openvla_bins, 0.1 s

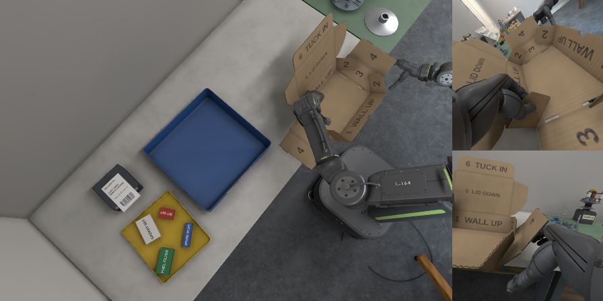R 616 -287 1218, -63 34 70, -52 -85 -5, 81, tips 13 -11 103, 18 89 104, 4 90 105, -11 91 102, -24 87 86. L 325 -157 1169, 7 31 95, -50 83 -23, 0, tips 15 -34 103, 17 -44 106, 3 -42 103, -10 -38 101, -23 -40 92. Base. Camera 1986, 1 -26 -96

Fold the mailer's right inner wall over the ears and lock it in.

124 132 123 130 128 134 255 128 128 128 128 128 128 128 128 128 128 128 128 128 128 128 131 130 130 131 119 127 1 128 128 128 128 128 128 128 128 128 128 128 128 128 128 128 128 128 128
